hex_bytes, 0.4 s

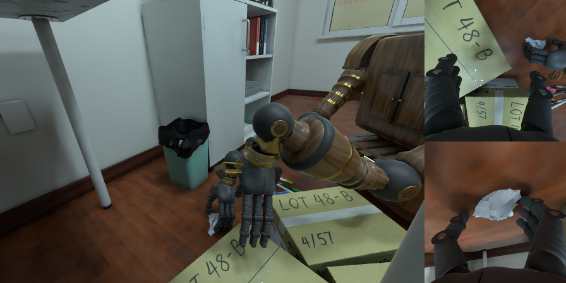R -16 561 530, -35 89 -29, 48 -10 -87, 93, tips 0 -59 145, 23 51 147, 0 52 147, -23 49 146. L 64 354 348, -20 98 -2, -9 0 100, 126, tips 0 76 145, 23 -74 147, 0 -74 147, -23 -74 147. Camera 585, -2 41 91, 100 5 0

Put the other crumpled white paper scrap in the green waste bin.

8048198067FE8007FC6158008307FE8007CA7FF8007B87FF8007A97FF7EA7EA7FB8018007FC000800800800800800800800800800800800800
